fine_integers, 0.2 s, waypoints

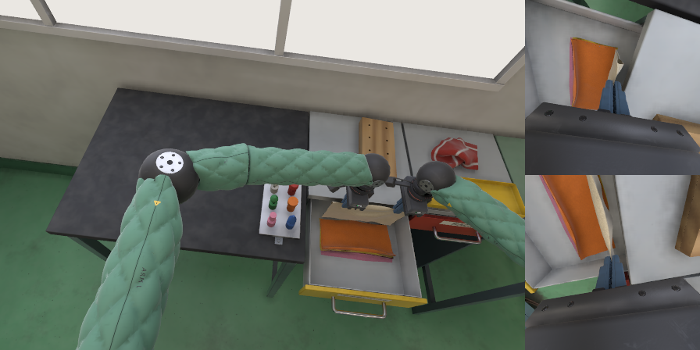R 763 -389 878, 2 0 -100, 100 -1 2, 2. L 764 -220 878, 2 0 -100, 100 0 2, 2. Base. Camera 338 76 1709, 51 -2 -86, 8 -99 7
76319,-38915,87805,22184,22043,167,194,76372,-21986,87819,22195,22129,222,203,0,0,0

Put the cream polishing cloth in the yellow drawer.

75614,-38904,84952,21848,21787,831,0,75705,-21971,84946,21839,21773,792,0,-20,-55,-1
